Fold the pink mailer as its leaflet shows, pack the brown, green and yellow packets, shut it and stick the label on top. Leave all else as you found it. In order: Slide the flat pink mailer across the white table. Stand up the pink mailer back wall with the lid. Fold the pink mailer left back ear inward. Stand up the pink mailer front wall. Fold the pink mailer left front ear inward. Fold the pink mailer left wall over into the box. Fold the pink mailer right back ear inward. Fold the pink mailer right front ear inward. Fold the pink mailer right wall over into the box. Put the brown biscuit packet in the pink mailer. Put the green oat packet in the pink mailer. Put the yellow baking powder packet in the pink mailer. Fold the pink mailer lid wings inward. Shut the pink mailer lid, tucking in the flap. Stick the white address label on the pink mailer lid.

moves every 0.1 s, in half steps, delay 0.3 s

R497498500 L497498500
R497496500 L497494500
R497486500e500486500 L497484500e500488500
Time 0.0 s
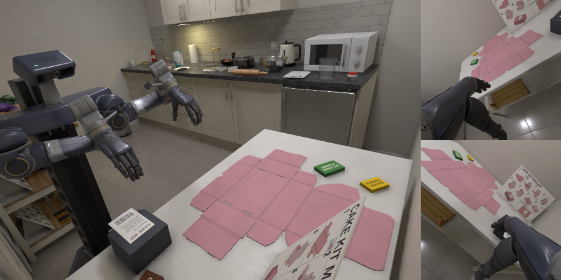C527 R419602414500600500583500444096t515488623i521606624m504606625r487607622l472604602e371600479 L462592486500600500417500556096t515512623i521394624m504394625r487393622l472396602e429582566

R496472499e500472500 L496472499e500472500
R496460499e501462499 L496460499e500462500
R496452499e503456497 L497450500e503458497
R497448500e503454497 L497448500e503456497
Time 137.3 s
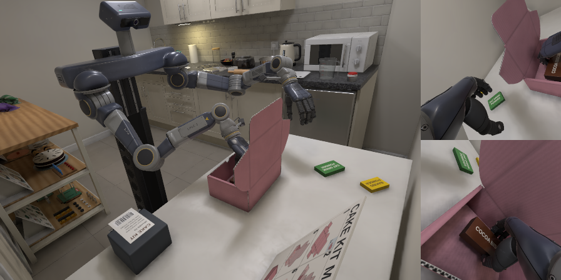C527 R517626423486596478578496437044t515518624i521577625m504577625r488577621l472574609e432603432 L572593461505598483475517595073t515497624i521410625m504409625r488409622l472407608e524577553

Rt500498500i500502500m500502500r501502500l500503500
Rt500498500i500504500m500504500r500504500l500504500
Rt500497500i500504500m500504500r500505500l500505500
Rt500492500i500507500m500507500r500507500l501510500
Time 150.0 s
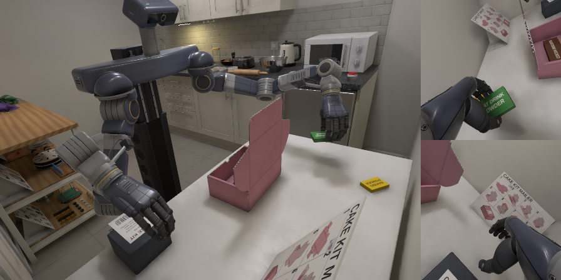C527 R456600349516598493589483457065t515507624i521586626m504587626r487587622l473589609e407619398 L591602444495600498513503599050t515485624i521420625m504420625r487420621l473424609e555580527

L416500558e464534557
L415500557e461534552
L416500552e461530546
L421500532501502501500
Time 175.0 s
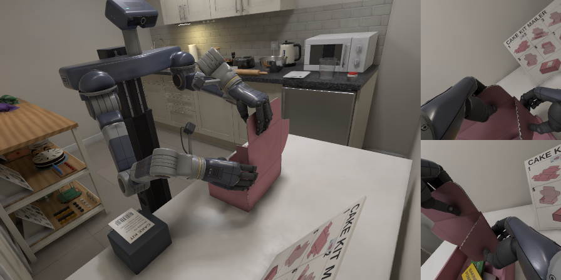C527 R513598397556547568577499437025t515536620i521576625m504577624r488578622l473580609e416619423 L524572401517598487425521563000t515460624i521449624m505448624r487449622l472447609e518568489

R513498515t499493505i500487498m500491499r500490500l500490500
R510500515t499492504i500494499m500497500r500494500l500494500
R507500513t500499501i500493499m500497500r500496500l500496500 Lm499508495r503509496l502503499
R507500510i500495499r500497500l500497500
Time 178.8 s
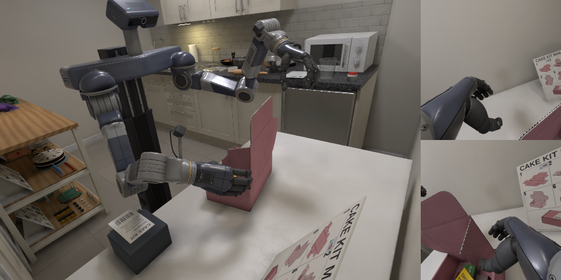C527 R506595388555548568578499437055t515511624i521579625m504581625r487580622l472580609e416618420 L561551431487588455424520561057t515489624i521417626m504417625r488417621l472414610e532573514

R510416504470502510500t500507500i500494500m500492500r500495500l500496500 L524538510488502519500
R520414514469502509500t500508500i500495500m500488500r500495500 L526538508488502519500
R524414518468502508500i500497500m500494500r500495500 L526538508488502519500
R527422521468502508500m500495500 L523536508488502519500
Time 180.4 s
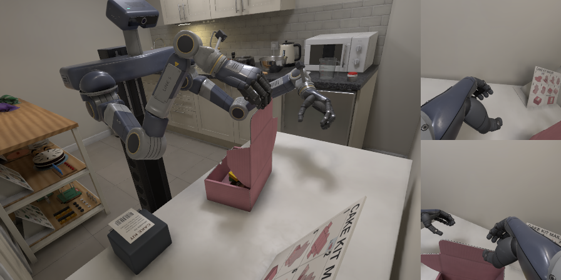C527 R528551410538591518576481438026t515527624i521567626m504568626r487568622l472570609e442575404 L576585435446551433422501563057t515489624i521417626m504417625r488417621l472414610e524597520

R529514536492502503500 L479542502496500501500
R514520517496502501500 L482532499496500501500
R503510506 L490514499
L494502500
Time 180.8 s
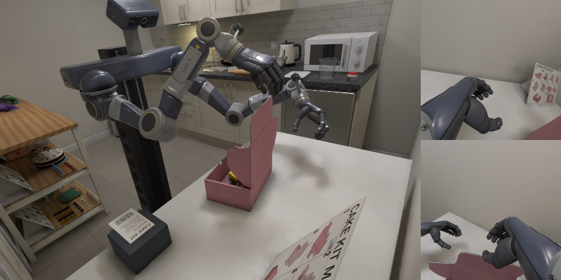C527 R539549423532594508576479438026t515526624i521567626m504568626r487568622l472570609e452565412 L572594436445548431422501563057t515489624i521417626m504417625r488417621l472414610e519604522

hold
hold
hold
R496500499
R494498497 L496498499
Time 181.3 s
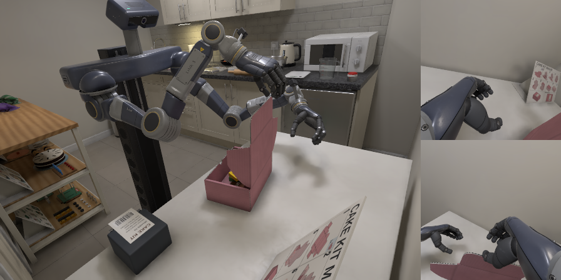C527 R540552424532594507576479438026t515526624i521567626m504568626r487568622l472570609e454565414 L570598436445547431422502563057t515489624i521417626m504417625r488417621l472414610e516608523

hold
hold
hold
R486510509500486500500t500504500i500495500m500495500r500495500l500496500
R478522515500474500500t500505500i500494500m500494500l500495500
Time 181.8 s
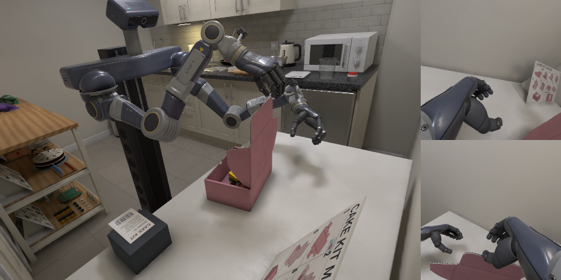C527 R540551424532594507576479438026t515526624i521567626m504568626r487568622l472570609e453566414 L570598436445547431422502563057t515489624i521417626m504417625r488417621l472414610e516608523

R480528512500476500500i500494500m500494500r500494500l500495500
R485528507500484500500t500504500i500494500m500494500r500494500l500495500
R490530504500492500500t500504500i500494500m500494500r500494500l500495500
R496528504t500504500i500493499m500494499r500494500l500495500e489522495
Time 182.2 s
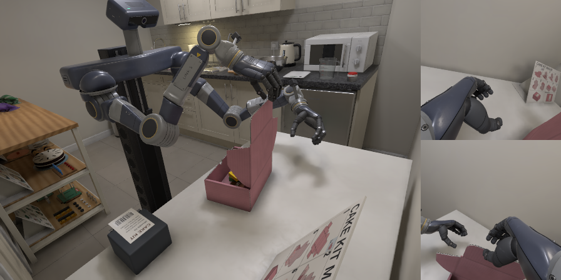C527 R537555426531594511583479448018t515530624i521563626m504563626r487563622l472566609e452569413 L570598436445547431422502563057t515489624i521417626m504417625r488417621l472414610e516608523

R496516501t500504500i500493499m500494499r500494500l500495500e493506493
Rt500504500i500494500m500494500r500494500l501495500e497502497
R497498500t500504500l501495500
Rt500501500i500499500m500499500r500497500l500495500
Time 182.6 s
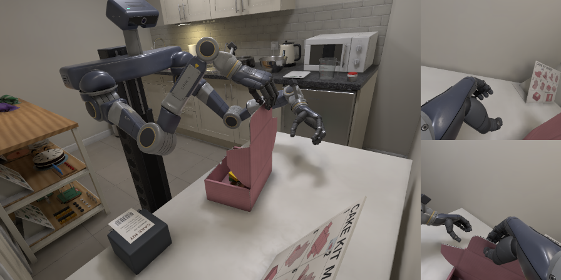C527 R536561427530595512585479452004t515535624i521554625m504555625r487555622l472559609e448576411 L570598436445547431422502563057t515489624i521417626m504417625r488417621l472414610e516608523

Rt501515494i499491496m500497497r500495500l500493500
Rt504530485i499484492m501493495 L497498500
R497500497500506500500t506541477i498480489m501491495
R498498493500510500500r502493496l501498499
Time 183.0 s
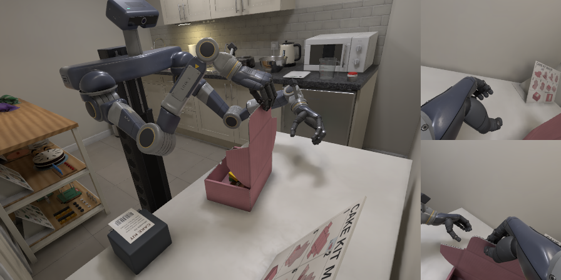C527 R536561427530595512585479452001t515536625i521551626m504551626r487551622l472553609e449576411 L570597436445547431422502563057t515489624i521417626m504417625r488417621l472414610e516608523

R498498490501512499500i501480489m500491496l501498499
R497498492501514499500
R497498492500514500500i498477488r501495497
R497496492499514499500
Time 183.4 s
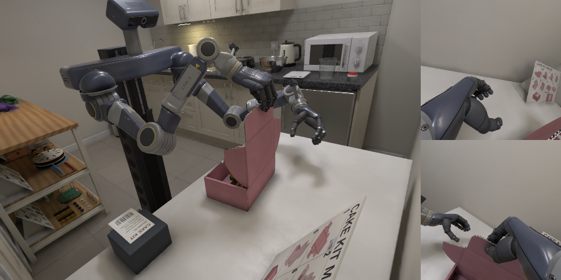C527 R536561425530595511583479448000t516539624i521551626m504550624r488548622l473549609e449575411 L570597436445547431422502563057t515489624i521417626m504417625r488417621l472414610e516608523

R496496490499514499500
R497498492500512500500
hold
R497498500500502500500
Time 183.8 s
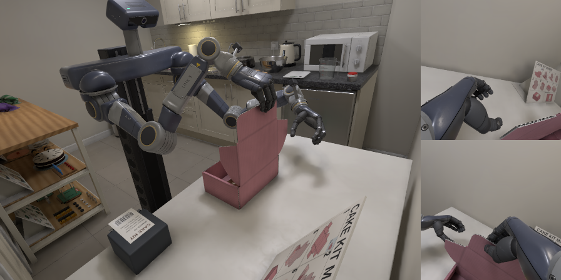C527 R536561423532594508577479440000t516539624i520551626m502549624r488548621l473548609e449575411 L570597436445547431422502563057t515489624i521417626m504417625r488417621l472414610e516608523

Rt504537479r500496498
hold
hold
R496498504500494500500
R497498509500488500500
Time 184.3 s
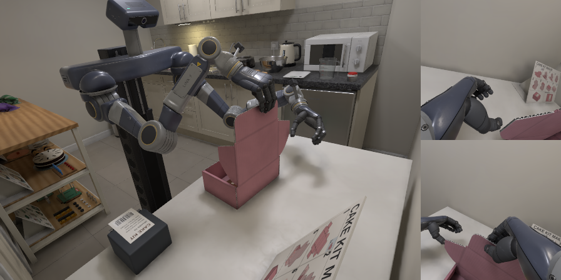C527 R536561422532595507575479437000t516539624i520551626m502549624r487548621l473548609e450574412 L570597436445547431422502563057t515489624i521417626m504417625r488417621l472414610e516608523

R499498510500486500500
R497498509500488500500
R496498504501492499500t503537479i498476487m503491495r501497499
hold
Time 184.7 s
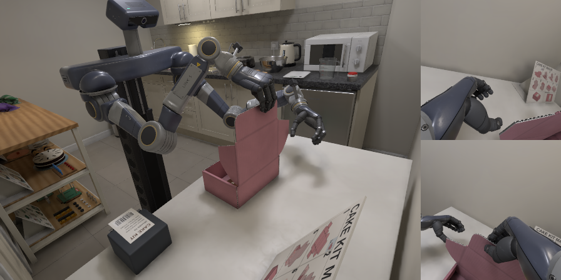C527 R537561424531595509579479442000t516539624i520552626m502549624r487547621l473548609e450575412 L570597436445547431422502563057t515489624i521417626m504417625r488417621l472414610e516608523

R497500500
R497504500
R497504500
hold
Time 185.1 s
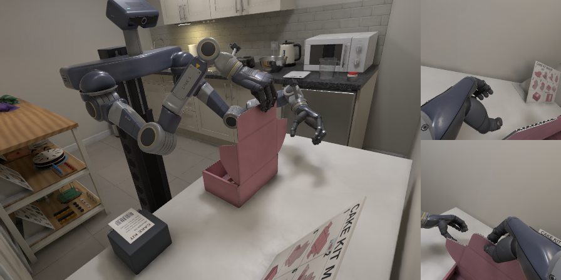C527 R537561425531594510581479445000t518539624i522552626m508549624r487546621l473548609e449575411 L570597436445547431422502563057t515489624i521417626m504417625r488417621l472414610e516608523

R497504500
hold
Rt500537479 L494498500500502500500
R497506500 L487498502500512500500
R497508500 L482498502500518500500
L486498500500512500500
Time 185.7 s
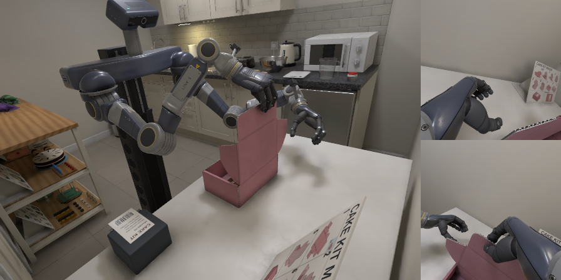C527 R537562425532594510581479445000t518539624i522552626m508549624r488546621l473548609e449576411 L570597436445547431422502563057t515489624i521417626m504417625r488417621l472414610e516608523

hold
hold
L497498500
L494498503
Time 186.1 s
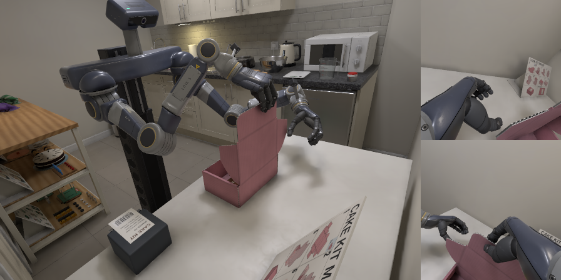C527 R537562425532594510581479445000t518539624i522552626m508549624r488546621l473548609e449576411 L567597436439547436428502570057t515489624i521417626m504417625r488417621l472414610e517606522

L478500523
L458500543
L443500542
L437500531
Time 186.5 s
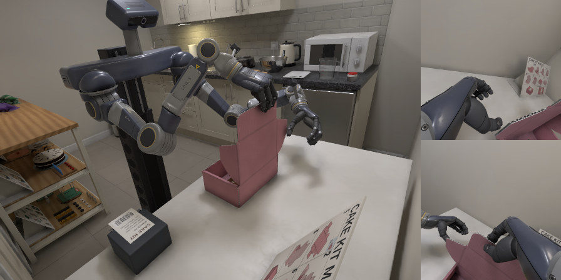C527 R537562425532594510581479445000t518539624i522552626m508549624r488546621l473548609e449576411 L566597437439547436428502570057t515489624i521417626m504417625r488417621l472414610e517606522

Rt499537479m497490494r501497498 L431500511t500503500
L431500491500502500500t499504500
L437502478t500505500
Rm500491495l502499500 L449504473t500501500i500503500m500503500r500502500l500503500
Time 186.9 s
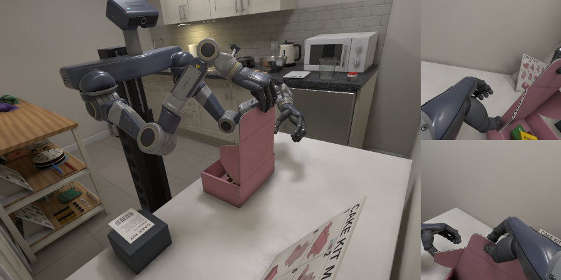C527 R537562425532594510581479445000t517539624i522551626m508550624r487547622l473548609e449576411 L554597445440547436428502569055t515486624i521417626m504417625r488417621l472414610e509615527

L463502472t501495500i500502500m500501500
L476502474t501486499i500505500m500503500r500505500l500505500
L485500478t502474496i500511499m500506499
L490500482t503472494i500513498m500508499r500505500l500504500
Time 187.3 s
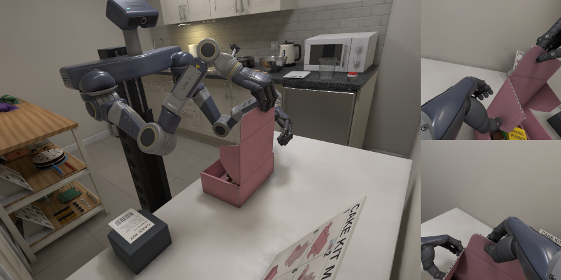C527 R537562425532594511581479446000t517539624i522552626m505550624r487548621l473548609e449576411 L542598441439547436428502570055t514488624i521418626m504418625r488418621l472416610e502620527

L491500483t503473492i500515497m500510498r500506500l500506500
L493498485t502490497i500505499m500505499
L494498486t500501501i500503500m500504500r500508500l500508500
L494498489t500507503r500507500
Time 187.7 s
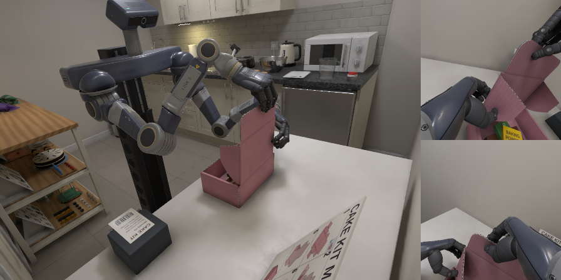C527 R537562425532594510581479445000t517540624i522552626m506550624r487548622l473548609e449576411 L539598436439547436429502570023t515465621i521430624m504425624r488423621l472421610e501621526

L494498489t500504502i500502500
Rt499536480m499490494l502498499 L497498489t501497500i500502500m500502500
L500500492t502486496i500506499m500504500
L501500493t502486495m500503499l500501500
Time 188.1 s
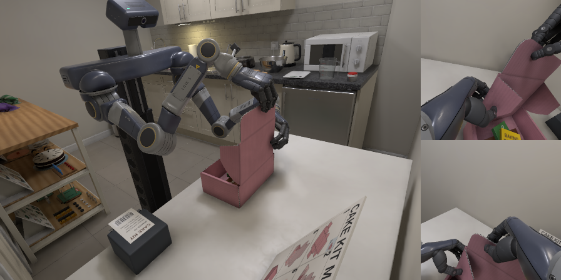C527 R537562425532594510581479445000t517540624i522552626m506550624r487548621l473548609e449576411 L539598434439547436428502570019t515466622i521433624m504430624r488432621l472430610e501621525

Rm501492496 L503498494t502484494i500508498m500506499r500503500l500504500
L504498496t502487495i500508498m500505499r500504500l500505500
L503498497t501492498i500506499
L503498497t502489496i500508498m500503500
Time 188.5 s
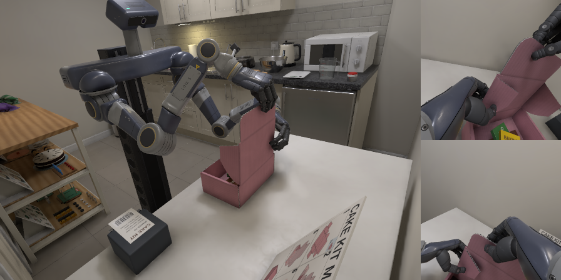C527 R537562425532594511581479445000t516540623i522552626m503550624r487548621l474548609e449576411 L539599432439547436429502570008t515459620i520438623m504434624r488433621l472431610e502620524

Ri497475487l500499499 L504498496t502487494i500509497
L504498496t502483492i500511496m500504499r500503500l501503500
L504498496t502482492i499512496m500505499
Ri497474486 L503498497t502481492i499513496r500503500
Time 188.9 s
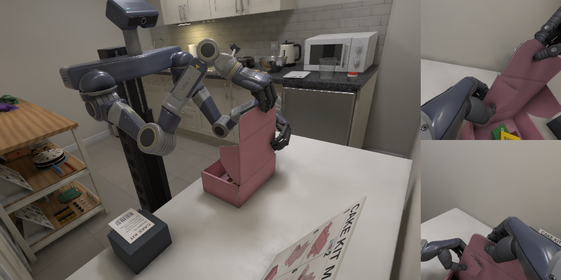C527 R537562425532594510581479445000t516540623i522552626m503550624r487548621l474547609e449576411 L540598431439547436428502570003t516458621i521440624m504439623r488437621l472435610e502620524

Lt503479490i499513495m501505498r500502500l500502499
L500498497t503477489i500515495m501506498r500503500l500502500
Li500515494m501507497r500504498l500502500
Rt499535481m502491495l499500500 L499498499t503479490i499514495m500506498r500504498
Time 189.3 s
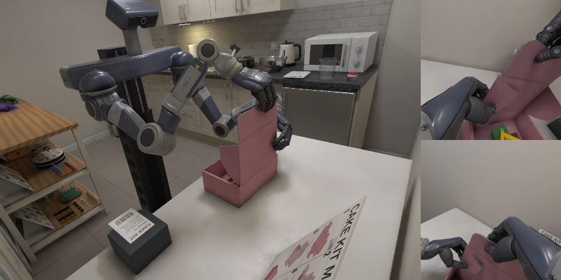C527 R537562425532594510581478445000t516540623i521553626m503550624r488547621l473547608e449576411 L541598431439547436428502570002t515457621i520441624m504440624r488440622l473438610e503619523

R497508503499502501500 Lt502483493i499511496m500504499
R492508509491506492500 Lt502486494i499510497r500502499
R486508514483512480500 Lt502487495i500508497m500503499r500501500
R486510517478514476500 Lt501489496i500507498m500502499
